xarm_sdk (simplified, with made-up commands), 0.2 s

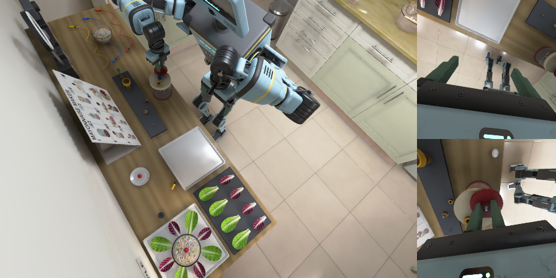R 371 -161 1005, 0 0 -100, -100 -6 0, 18. L 413 240 1183, 0 0 -100, 0 -100 0, 110. Base. Camera 774 469 1819, -34 -20 -92, -70 71 10
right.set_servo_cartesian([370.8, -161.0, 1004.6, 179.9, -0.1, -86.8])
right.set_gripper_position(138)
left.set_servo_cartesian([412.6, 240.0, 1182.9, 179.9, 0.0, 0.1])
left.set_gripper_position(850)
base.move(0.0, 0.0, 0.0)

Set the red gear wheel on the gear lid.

right.set_servo_cartesian([371.6, -161.5, 993.6, 179.9, -0.1, -86.8])
right.set_gripper_position(1)
left.set_servo_cartesian([412.5, 240.0, 1182.9, 179.9, 0.0, 0.1])
